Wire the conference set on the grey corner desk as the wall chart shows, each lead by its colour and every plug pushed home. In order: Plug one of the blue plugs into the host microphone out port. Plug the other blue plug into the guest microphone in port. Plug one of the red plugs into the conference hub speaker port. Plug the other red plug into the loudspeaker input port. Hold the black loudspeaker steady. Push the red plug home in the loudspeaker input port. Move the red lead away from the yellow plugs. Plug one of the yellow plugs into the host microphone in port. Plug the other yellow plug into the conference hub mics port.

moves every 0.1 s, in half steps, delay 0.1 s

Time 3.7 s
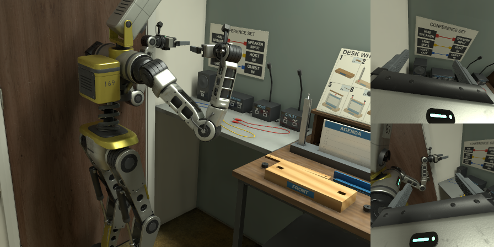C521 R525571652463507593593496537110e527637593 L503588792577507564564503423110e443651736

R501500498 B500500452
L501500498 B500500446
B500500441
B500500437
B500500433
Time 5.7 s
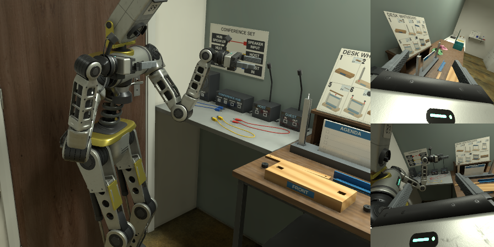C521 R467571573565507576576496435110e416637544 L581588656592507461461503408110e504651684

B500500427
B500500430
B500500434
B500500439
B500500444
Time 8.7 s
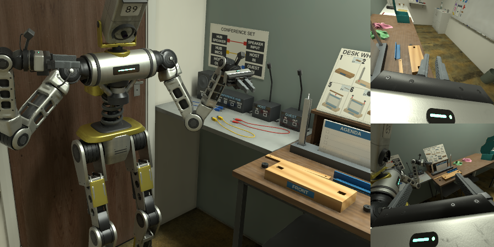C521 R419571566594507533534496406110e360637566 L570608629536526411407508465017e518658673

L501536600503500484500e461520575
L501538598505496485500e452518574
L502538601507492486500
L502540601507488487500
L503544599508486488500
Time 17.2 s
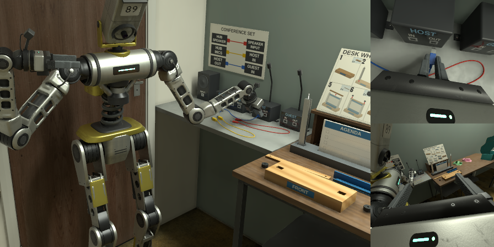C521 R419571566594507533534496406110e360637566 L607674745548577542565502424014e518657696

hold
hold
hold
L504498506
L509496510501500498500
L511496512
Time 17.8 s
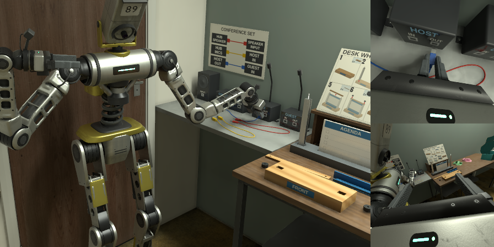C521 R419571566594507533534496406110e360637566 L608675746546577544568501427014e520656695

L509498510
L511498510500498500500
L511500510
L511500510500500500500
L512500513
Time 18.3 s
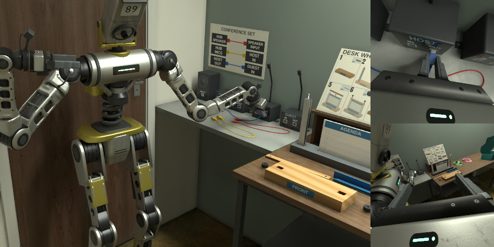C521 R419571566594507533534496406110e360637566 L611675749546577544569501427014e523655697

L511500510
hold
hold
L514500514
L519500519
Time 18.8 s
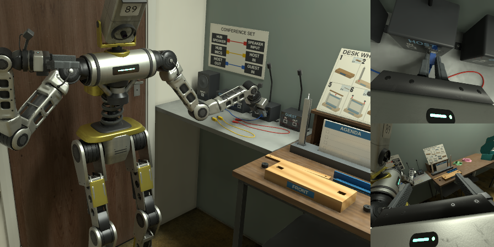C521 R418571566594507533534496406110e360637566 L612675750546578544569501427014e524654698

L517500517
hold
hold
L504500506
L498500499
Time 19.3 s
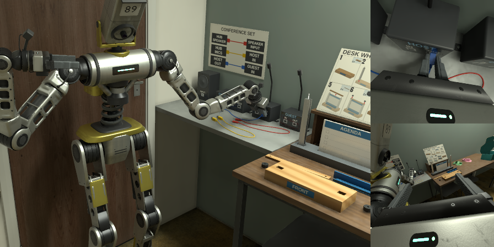C521 R418571566594507533534496406110e360637566 L613675751545578543569501427014e525653699

L496500499
L496500499
hold
hold
L496500499500500500512
hold
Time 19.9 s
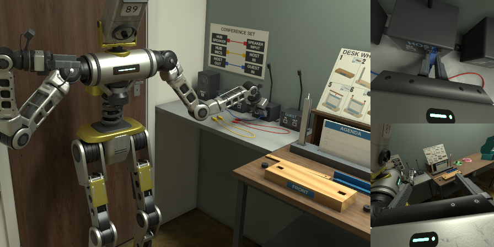C521 R419571566594507533534496406110e360637566 L612675751547576544568500427014e524654698

hold
hold
L497496497
L491486490
L474472489503506503500
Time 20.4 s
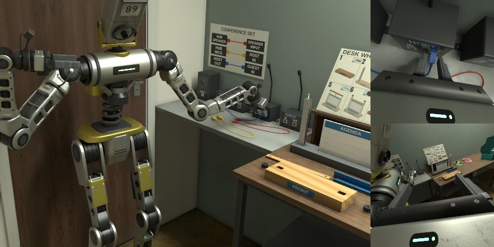C521 R419571566594507533534496406110e360637566 L611674750547576544568500427026e523654698

L452462491506512506500
L432466512510520508497
L419482541512528508500
L414496563513532511500
L411500570515532512500
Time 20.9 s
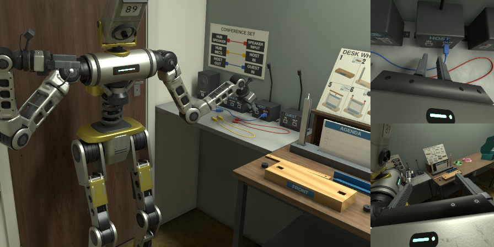C521 R419571566594507533534496406110e360637566 L596667754550576542555510417023e513659701

L412500568517532512497
L412500568517532512500
L412500568515532512500
L413500567515532512500
L417510562516530510497
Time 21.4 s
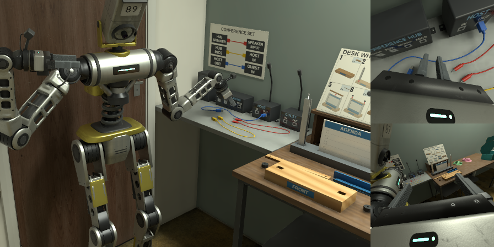C521 R419571566594507533534496406110e360637566 L572667772553576537526528407020e493660714

L424528552514526509500
L440536538510520508500
L462532525507514505500
L481520512503508503500
L492510504
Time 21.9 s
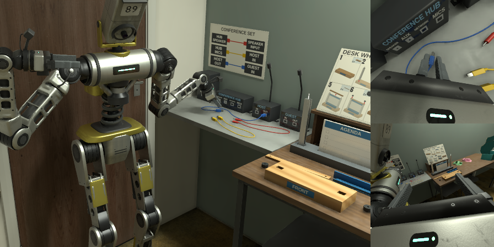C521 R419571566594507533534496406110e360637566 L556674783555576534505537407017e475658719

hold
hold
hold
L502510501
L504518499500498500500e507508487
L504524499
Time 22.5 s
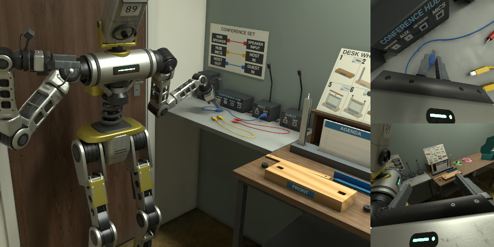C521 R419571566594507533534496406110e360637566 L556676783555577534505538407017e475658719

L504522499
L502518501
L499514502
L499508504
L500504506
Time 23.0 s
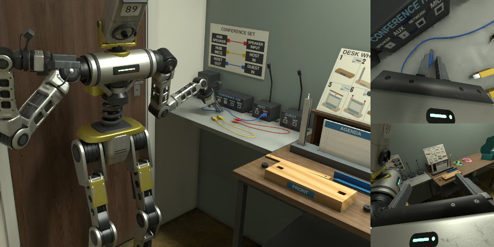C521 R419571566594507533534496406110e360637566 L557680783555576534505538408017e476659717

L499504510
L499506510
L500506506
L499506504498500499500
L499508504485500499500
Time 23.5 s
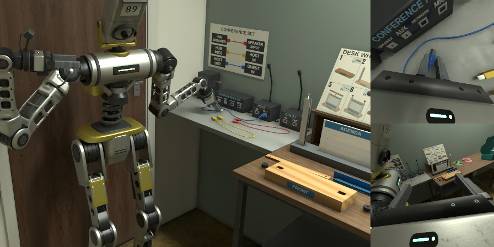C521 R419571566594507533534496406110e360637566 L557680785555576535506538408018e476659718

L499508502471500498500
L501506503465500498500
L501502503465500498500
L499502504465500498500
L499504502468500499500
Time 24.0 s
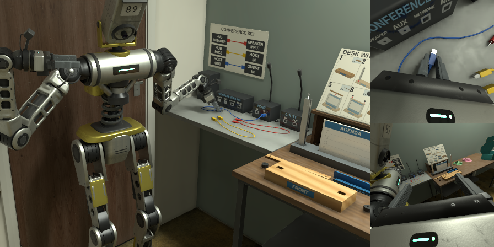C521 R419571566594507533534496406110e360637566 L556682786556582513506512401017e479655724

L499502502481500500500
hold
hold
L500500500500500500491
L500500500500500500491
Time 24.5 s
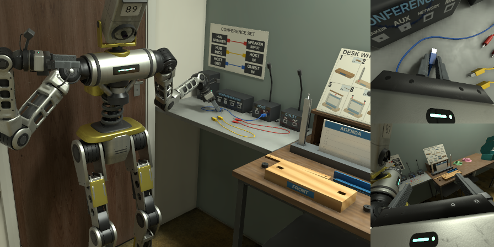C521 R419571566594507533534496406110e360637566 L556682786557582504506500400017e482653728

L500500500500500500491
hold
hold
L500500500500500500493
L500500500500500500493
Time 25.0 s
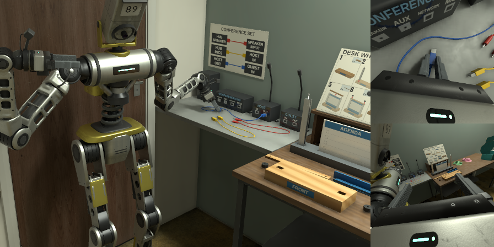C521 R419571566594507533534496406110e360637566 L556682786557582504506500400014e482653728

L500500500500500500493
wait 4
L501488498
L503474497
L514452490e514494507
L530438481
L555448464
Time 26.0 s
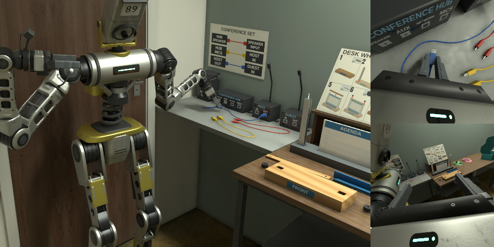C521 R419571566594507533534496406110e360637566 L558675785557582504506500400014e483652729

L575468450
L584486443
L587492442500498500500
L585494439500496500500
L582496436501492498500
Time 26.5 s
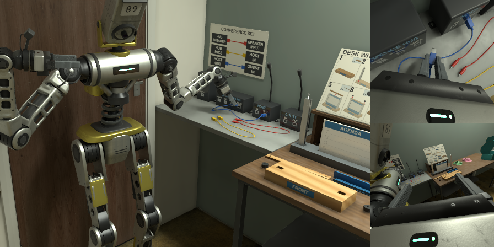C521 R419571566594507533534496406110e360637566 L579668771556582504507500400014e494651728

L578498435501486498500
L575500431501482498500
L572500428501478496500e548512455
L569502425501474496500
L567502424501470496500
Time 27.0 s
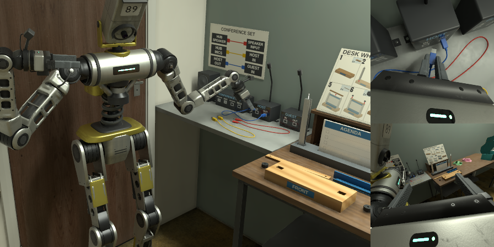C521 R419571566594507533533496406110e360637566 L599668753556581514523501403014e506653720

L567502426501470496500
L567504424501470496500
L565502424501470496500
L565502424501470496500
L564506427501470496500
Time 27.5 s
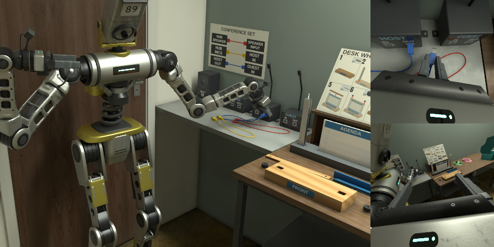C521 R419571566594507533533496406110e360637566 L619669731552579533552502414014e524652704

L557514446502470494500
L546526467502474494500
L529528489501480496500
L516524503499488497500
L506516506
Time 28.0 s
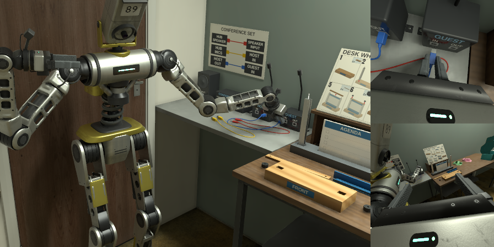C521 R419571566594507533534496406110e360637566 L630674723546577545569501427014e533646695

L501506503500498500500
hold
hold
L502500505
L507500511
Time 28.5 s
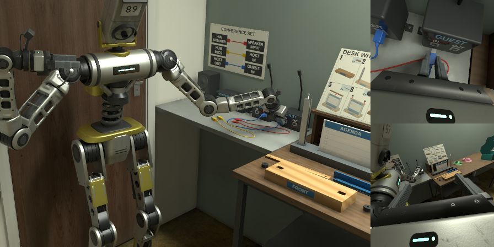C521 R419571566594507533534496406110e360637566 L630675724546577545569501428014e534646695

L509498512497502501500
L509498510
L509500510500500500500
L511500510
L512500513
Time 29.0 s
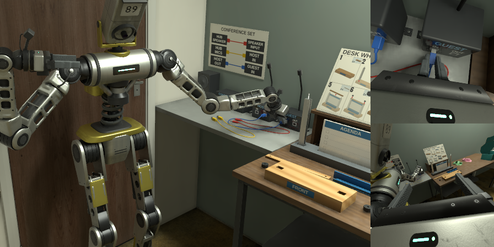C521 R419571566594507533533496406110e360637566 L632675726546577544569501428014e536644696

L514500514
L509500510
hold
hold
L514500514
L519502519
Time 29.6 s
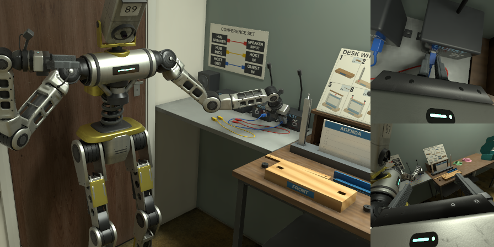C521 R418571566594507533534496406110e360637566 L633675727545578544569501428014e537642696

L517502519
hold
hold
L506500506
L498500499
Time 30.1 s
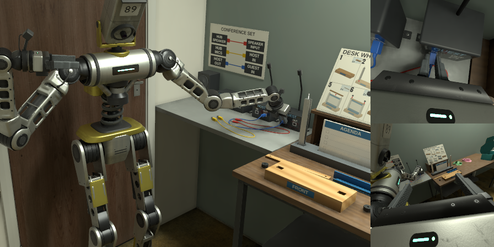C521 R418571566594507533533496406110e360637566 L634675728545578543569501428014e539640697

L496500499
hold
hold
hold
L498500499500500500512
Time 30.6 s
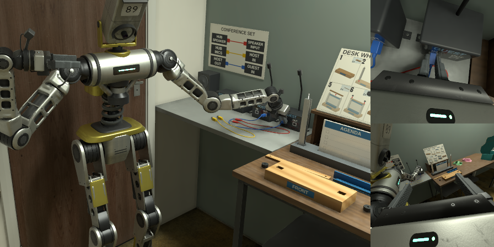C521 R419571566594507533534496406110e360637566 L634675728546577544569500427014e537642697

hold
hold
L498500499
L498500499
L494492494
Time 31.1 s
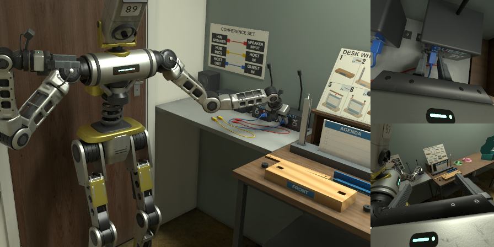C521 R419571566594507533534496406110e360637566 L634675728546577544569500427026e537642697

L487482489499502502500
L469468485499508502500
L453460488499516502500
L440472508499526502500
L434490532499532504500
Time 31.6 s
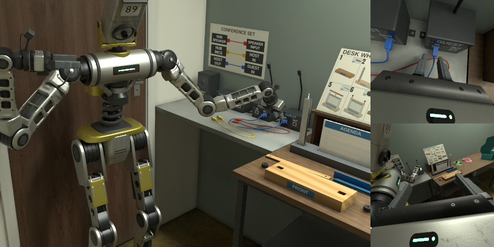C521 R419571566594507533534496406110e360637566 L626668725549578540562501422026e532647697

L431500545498536506500
L431500545498536506503
L429498545499536504500
L429498545499536504500
L429500545499536504500
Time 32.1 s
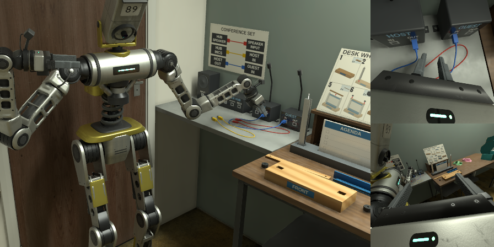C521 R419571566594507533534496406110e360637566 L607667736556580521533501406029e515655708

L430500543499536504500
L430502543499536504500
L430506543498536506500
L433522538499532504500
L442536530499526502500
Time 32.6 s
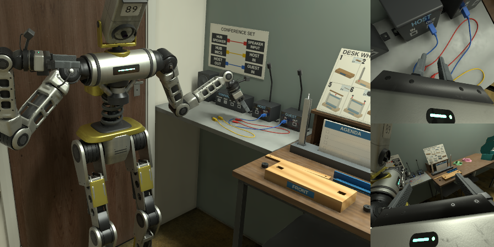C521 R419571566594507533534496406110e360637566 L588668747557582501501500400029e500656719

L459538519499518502500
L477526511499510502500
L490514505499504502500
hold
hold
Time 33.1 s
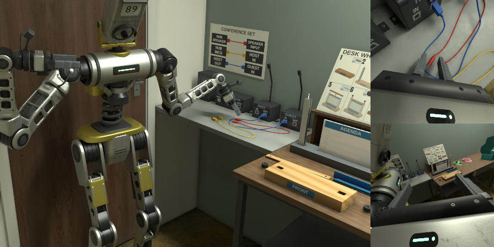C521 R419571566594507533534496406110e360637566 L580675751555583493489500401029e492657721

hold
L500500500500494500500
L502500501500486500500
L504500501500474500500
L506500502500466500500
L503500503500464500500
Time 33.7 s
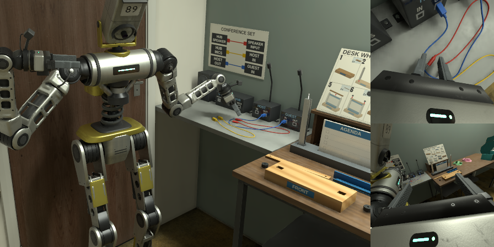C521 R419571566594507533534496406110e360637566 L581675751556583499499499400029e492658719

L503500503502462501500
L503500503502462501500
L503500503500462500500
L501500503500464500500
L501500503500464500500
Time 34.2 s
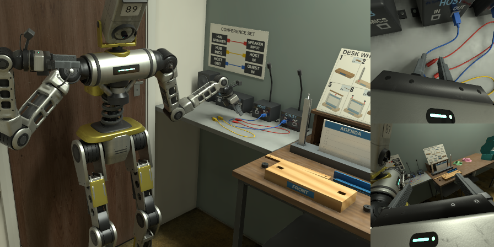C521 R419571566594507533534496406110e360637566 L582675752553583518533500406029e494661713

L501500503500462500500
L501500503500462500500
L501500503500462500500
L501500503500462500500
L502500501500464500500
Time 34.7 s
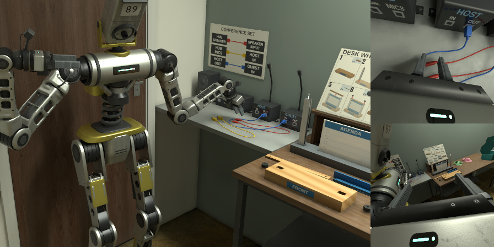C521 R419571566594507533534496406110e360637566 L582675753543583535563500423029e500662706

L499500502502464501500
L497502501502462501500
L500500500500462500500
L500500500500464500500
L500500500500464500500
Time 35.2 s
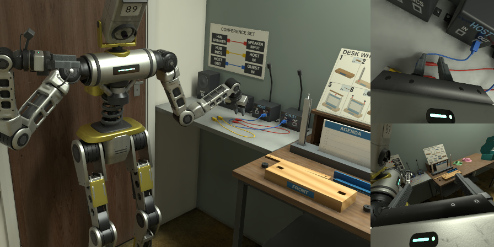C521 R419571566594507533534496406110e360637566 L582675753529583548586500449029e507662700

L498502499500462500500
L498500499500462500500
L498500499500464500500
L498500499499464502500
L501500498500462500500
